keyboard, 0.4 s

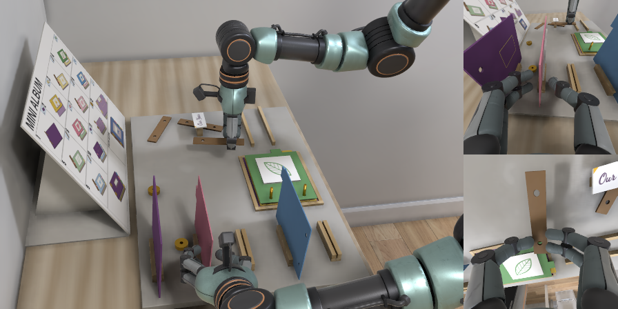R 21 692 1000, 0 100 0, 2 0 100, 16, tips 0 -18 130, 12 15 131, -12 15 130. L -16 668 632, -26 41 87, 97 10 23, 23, tips 0 21 146, 12 -20 146, -12 -20 147. Base. Camera 1554, 2 59 81, 100 -3 0

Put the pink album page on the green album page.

R> d82 r16 s50 k1 q4 x15 thumb 0 3 -2 index 0 -2 -1 middle 0 -2 -1 L> f1 w1
